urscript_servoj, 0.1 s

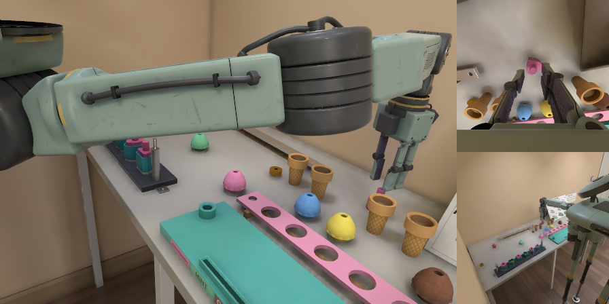R joints 52 103 -94 69 -76 90 29, 825 -185 80, 0 1 -100, -22 -97 -1, 32. Torso joints 618. Base. Camera 214 -455 370, 55 73 -41, 81 -58 6
servoj([0.9135, 1.7931, -1.6433, 1.2097, -1.3322, 1.5763, 0.5142])
rq_move(187)
set_torso([0.618])
set_base([0.000, 0.000, 0.0000])

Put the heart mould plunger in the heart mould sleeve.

servoj([0.9125, 1.7881, -1.6467, 1.2110, -1.3361, 1.5705, 0.5150])
